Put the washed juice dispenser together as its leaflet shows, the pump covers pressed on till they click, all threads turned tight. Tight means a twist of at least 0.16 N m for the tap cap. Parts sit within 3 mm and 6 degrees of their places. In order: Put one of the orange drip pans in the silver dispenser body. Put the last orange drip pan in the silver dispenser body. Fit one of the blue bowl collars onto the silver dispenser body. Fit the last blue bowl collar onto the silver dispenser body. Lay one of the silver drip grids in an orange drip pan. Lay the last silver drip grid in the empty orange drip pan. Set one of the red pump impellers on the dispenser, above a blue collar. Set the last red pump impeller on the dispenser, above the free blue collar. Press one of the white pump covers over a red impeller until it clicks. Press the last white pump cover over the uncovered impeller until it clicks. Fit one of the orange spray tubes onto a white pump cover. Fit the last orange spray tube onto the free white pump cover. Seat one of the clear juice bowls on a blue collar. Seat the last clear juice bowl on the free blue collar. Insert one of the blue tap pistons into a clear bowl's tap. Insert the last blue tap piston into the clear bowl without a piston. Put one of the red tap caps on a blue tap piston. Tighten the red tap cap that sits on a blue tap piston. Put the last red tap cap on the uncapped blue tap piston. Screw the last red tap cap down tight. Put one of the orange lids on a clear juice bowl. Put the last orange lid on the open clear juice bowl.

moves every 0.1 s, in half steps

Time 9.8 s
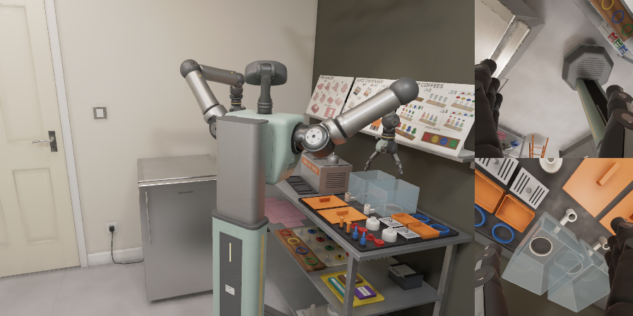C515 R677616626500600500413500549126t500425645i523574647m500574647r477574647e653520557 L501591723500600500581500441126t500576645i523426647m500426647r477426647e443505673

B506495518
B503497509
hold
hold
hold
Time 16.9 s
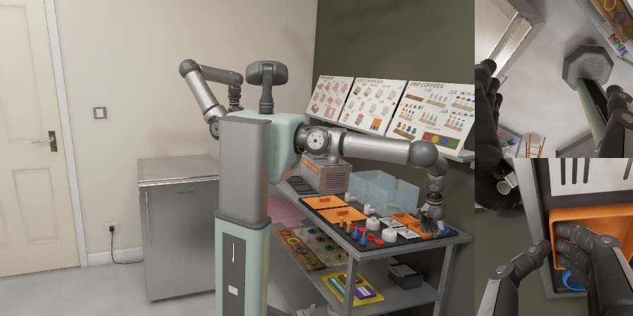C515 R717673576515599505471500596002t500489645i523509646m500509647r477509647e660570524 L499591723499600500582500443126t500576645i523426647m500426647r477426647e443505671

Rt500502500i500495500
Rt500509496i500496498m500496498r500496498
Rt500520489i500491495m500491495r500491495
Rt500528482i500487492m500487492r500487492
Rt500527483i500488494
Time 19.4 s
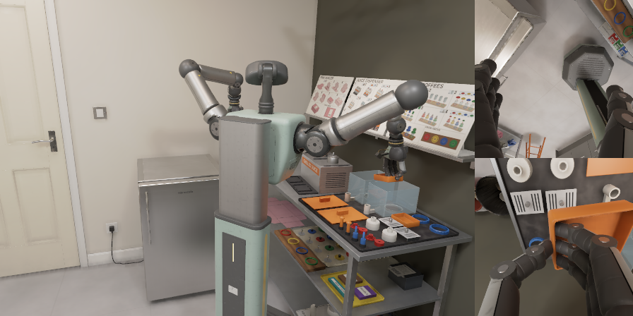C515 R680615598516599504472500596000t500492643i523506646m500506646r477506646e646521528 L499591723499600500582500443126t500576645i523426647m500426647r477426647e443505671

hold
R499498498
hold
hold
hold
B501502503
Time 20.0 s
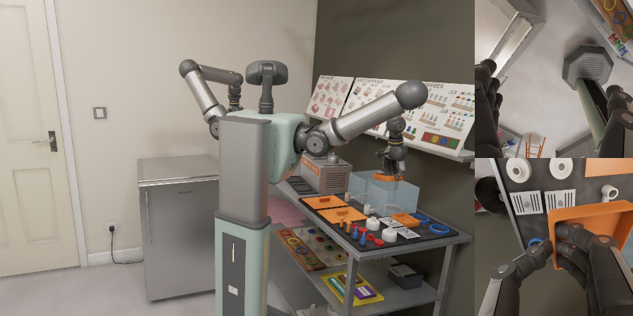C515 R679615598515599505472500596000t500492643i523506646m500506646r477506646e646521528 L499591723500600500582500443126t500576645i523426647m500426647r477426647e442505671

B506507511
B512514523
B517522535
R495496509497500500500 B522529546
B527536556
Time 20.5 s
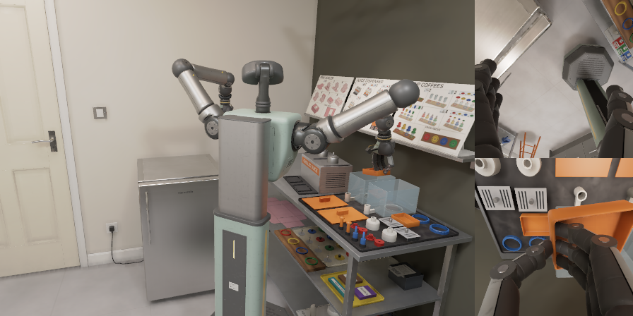C515 R674615625514599506462500592000t500492643i523506646m500506646r477506646e648521552 L482591730499600500588501452126t500576645i523426647m500426647r477426647e430505674

R494496502t500524486r500485492 B530540563
B532545569
B534548574
B534548575
B535549578
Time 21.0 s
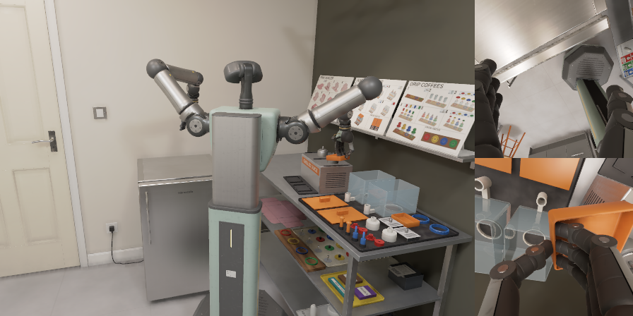C515 R650615683513599509441500581000t500492644i523507646m500506646r477506646e640521613 L438591741499600500597500474126t500576645i523426647m500426647r477426647e398505673

B534548574
B532545569
B530542565
B527536558
B523530549
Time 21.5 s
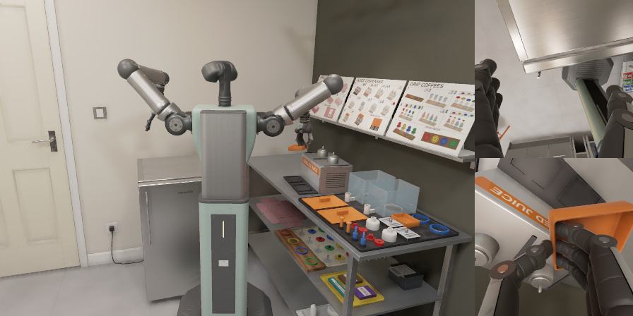C515 R602615744510599512421501561000t500492644i523507646m500506646r477506646e617521667 L383592739500600500600500502126t500576645i523426647m500426647r477426647e368505663

B518523538
B512516525
B506508513
hold
hold
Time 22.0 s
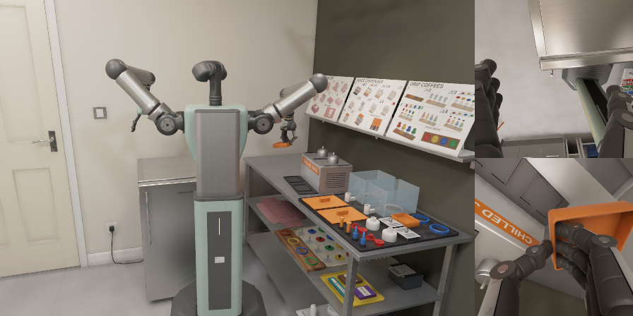C515 R586614759509599513416501554000t500492644i523507646m500506646r477506646e607521684 L368591735500600500599500511126t500576645i523426647m500426647r477426647e359505659

hold
hold
hold
hold
hold
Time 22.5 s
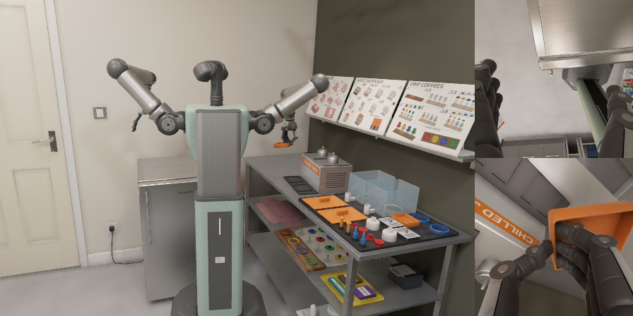C515 R586615759509599513416501554000t500492644i523507646m500506646r477506646e607521684 L368591735500600500599500511126t500576645i523426647m500426647r477426647e359505659

hold
hold
hold
R503508498501506502500
R509520495502514503500
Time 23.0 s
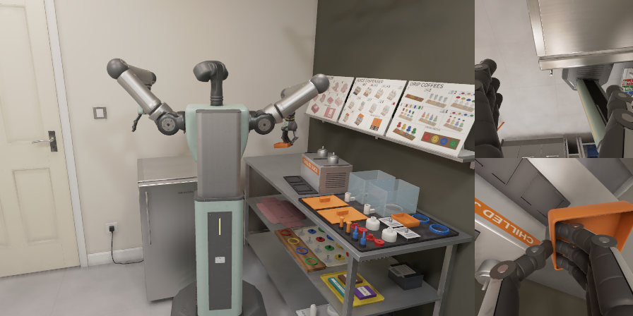C515 R587616758509599513417500556000t500492644i523507646m500506646r477506646e608521684 L369591735500600500599500511126t500576645i523426647m500426647r477426647e359505659

R517536492502522503500
R521548488504528505500
R520552484505532506500
R518554478507534505500
R514554473507536505500
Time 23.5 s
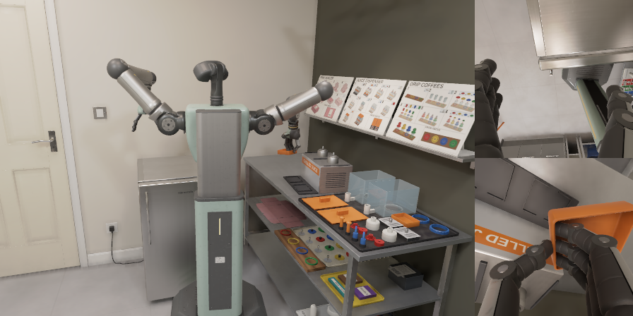C515 R592629755508599514435494575000t500492644i523507646m500506646r477506646e613530681 L369591735500600500599500511126t500576645i523426647m500426647r477426647e359505659

R512552470507534505500
R510554471505534503500
R510554474507534502500
R510556477508534504500
R509556480508534504500
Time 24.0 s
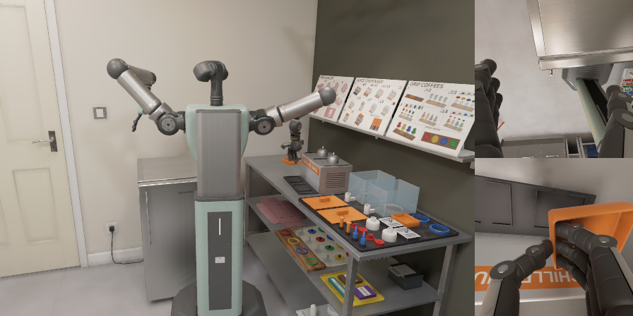C515 R595644749509598518463487592000t500492644i523507646m500506646r477506646e616536678 L369591735500600500599500511126t500576645i523426647m500426647r477426647e359505659

R509552483507532502500
R509544485506526501500t500523487i500486493m500484492
R504532489504518502500
R503520490504512502500
R501508494503508500500
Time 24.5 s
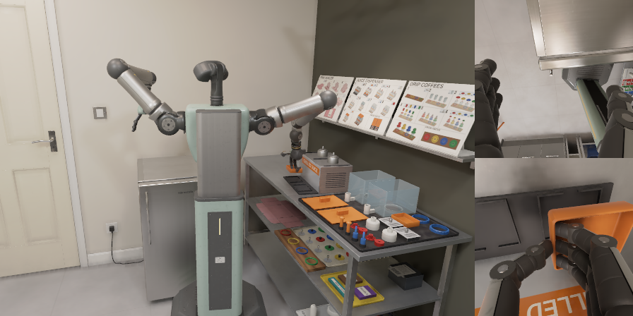C515 R597655746511597520483482597000t500492644i523507646m500506646r477506646e618541679 L369591735500600500599500511126t500576645i523426647m500426647r477426647e359505659

hold
R499498498
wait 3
R502498499
hold
hold
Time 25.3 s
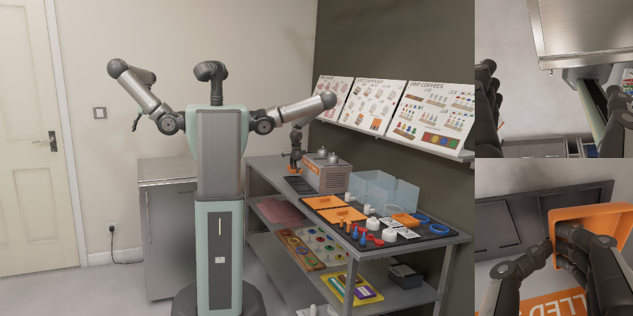C515 R598656746512597520485482597000t500492644i523507646m500506646r477506646e618541679 L369591735500600500599500511126t500576645i523426647m500426647r477426647e359505659

R499500498
hold
R499498498
R500504497499498498500
R499518496498496497500
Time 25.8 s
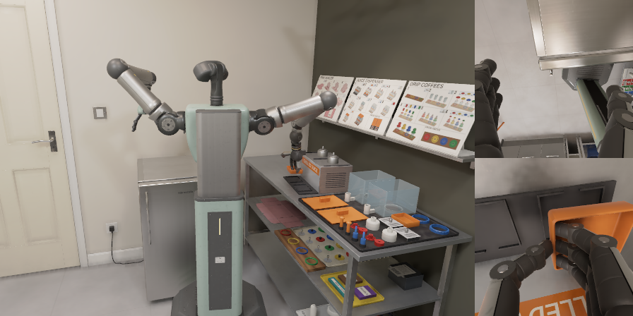C515 R598657745512597519484483597000t500492644i523507646m500506646r477506646e618542679 L369591735500600500599500511126t500576645i523426647m500426647r477426647e359505659

R499530496496496498500
R502536496496496498500
R502536496
R500528497
R500518497
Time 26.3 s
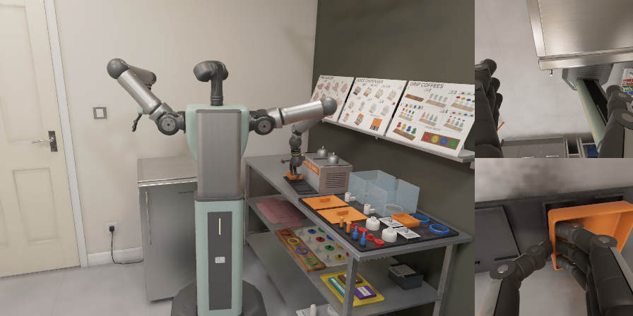C515 R598666745513598517482485597000t500492644i523507646m500506646r477506646e620549683 L369591735500600500599500511126t500576645i523426647m500426647r477426647e359505659

hold
hold
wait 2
R499498498
R499502498
R499508498499500498500
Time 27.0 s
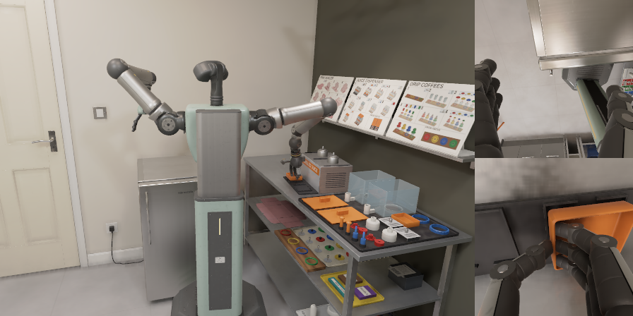C515 R598667745513598518482485597000t500492644i523507646m500506646r477506646e620550683 L369591735500600500599500511126t500576645i523426647m500426647r477426647e359505659

R499510498
R499510498
R500510497
R499508496
hold
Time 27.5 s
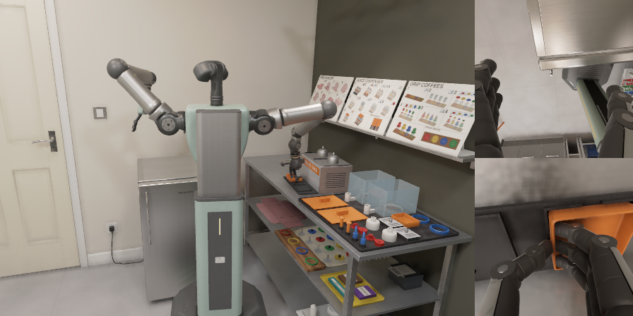C515 R598670745514598517482486597000t500492644i523507646m500506646r477506646e620553684 L369591735500600500599500511126t500576645i523426647m500426647r477426647e359505659

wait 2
Rt500513494i500492496m500491496r500492496
Rt500501500i500499500m500499500r500499500
Rt500499500i500501500m500501500r500501500
hold
Rt500500499i500501499m500501499r500501499
Rt500499499
Rt500496500i500504500m500504500r500504500
Rt500493500i500507500m500507500r500507500
Rt500493501i500506501r500507501
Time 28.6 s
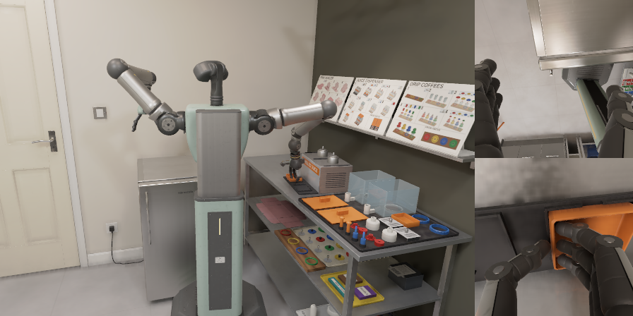C515 R598670745514598517482486597006t500487644i523511646m500511646r477511646e620553684 L369591735500600500599500511126t500576645i523426647m500426647r477426647e359505659

Rt500496501
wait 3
Rm500500501
hold
hold
R500484500
R500470500
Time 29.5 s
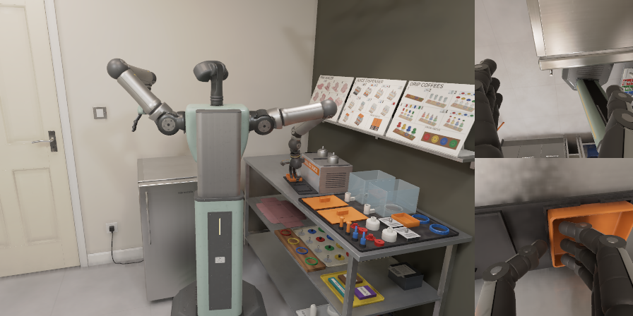C515 R598669745514598517482486597015t500483645i523515647m500515647r477515646e620553684 L369591735500600500599500511126t500576645i523426647m500426647r477426647e359505659

R500454497
R499442496
R499422498
R499406498e482432474
R499398498
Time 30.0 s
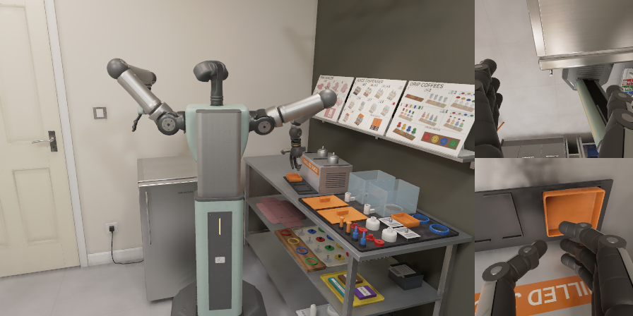C515 R598651745514598517482485597015t500483645i523515647m500515647r477515646e617539679 L369591735500600500599500511126t500576645i523426647m500426647r477426647e359505659

R500398497
R500398497
R500400497
R499410498
R500420500
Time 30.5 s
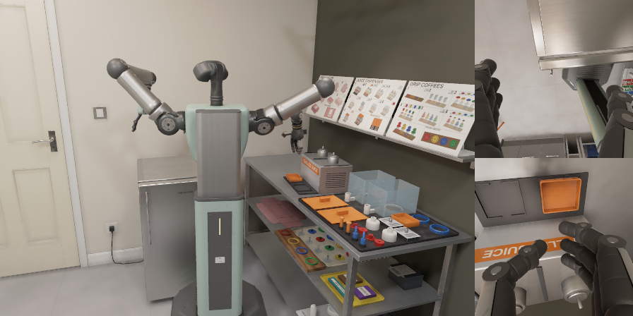C515 R597624745514598517482485597015t500483645i523515647m500515647r477515646e610525668 L369591735500600500599500511126t500576645i523426647m500426647r477426647e359505659

R502442499
R502462499
R502482499
hold
R499498498
hold
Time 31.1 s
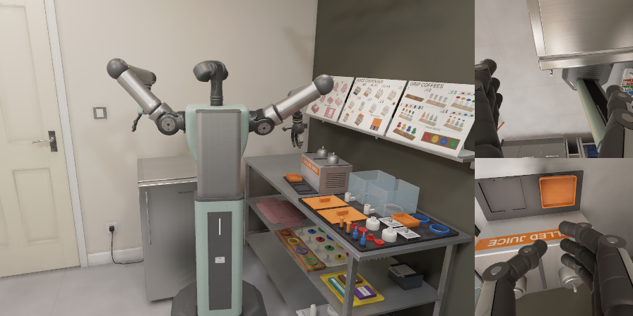C515 R598615745513598517482485597015t500483645i523515647m500515647r477515646e608521665 L369591735500600500599500511126t500576645i523426647m500426647r477426647e359505659

B500499499
R500500497 B496493492
B488483478
B479471462
B472461449
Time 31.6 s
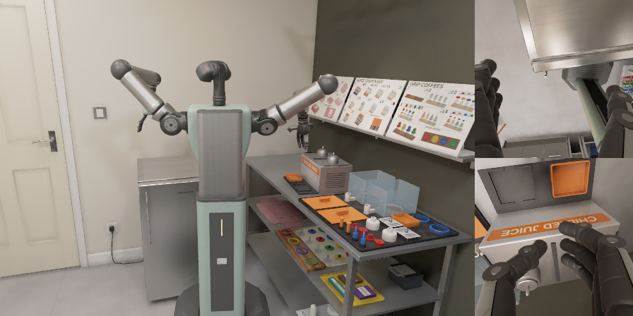C515 R609615734515598516488486598015t500483645i523515647m500515647r477515646e616521653 L380592739501600499600499505126t500576645i523426647m500426647r477426647e367505663

B468454441
B466452439
B467454439
B471459445
B476466455
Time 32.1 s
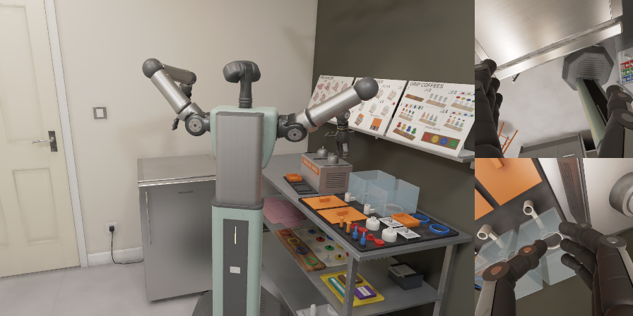C515 R653616685517598513510485598015t500483645i523515647m500515647r477515646e640521606 L431591741499600500598501482126t500576645i523426647m500426647r477426647e400505671

B483477469
B492489484
hold
hold
hold
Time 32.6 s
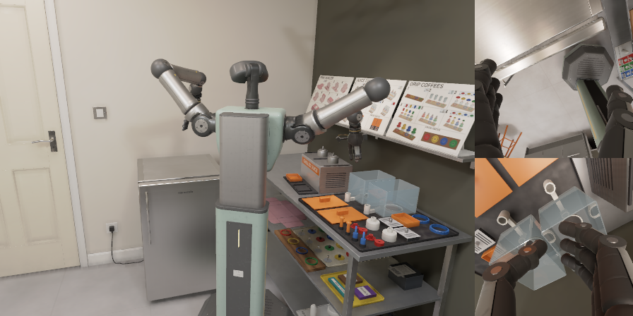C515 R660615672519598512516485598015t500483645i523515647m500515647r477515646e644521593 L442592740500600500597500476126t500576645i523426647m500426647r477426647e408505672

hold
hold
hold
hold
hold
